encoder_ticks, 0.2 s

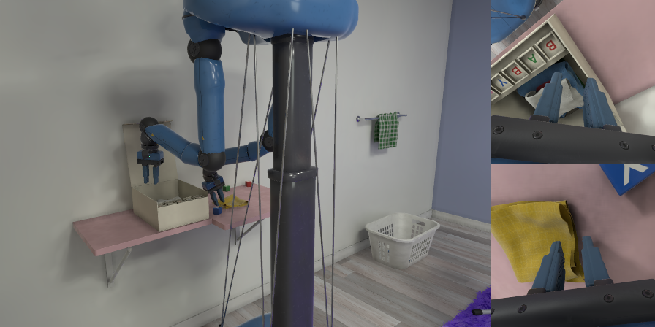R joints -39 11 68 -15 -90 42, 415 -26 29, 1 -31 -95, 4 95 -31, 26. L joints 20 -8 123 2 -110 -65, 385 318 199, 9 0 -100, 70 71 6, 30. Torso joints 824. Base. Camera -949 846 556, 78 -59 -21, -61 -79 -1
1608,2177,2822,1883,1022,2530,26,2281,1959,3446,2071,800,1314,30,824,0,0,2048

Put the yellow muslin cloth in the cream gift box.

1604,2182,2819,1889,1022,2533,26,2281,1959,3446,2071,800,1314,30,824,0,0,2048
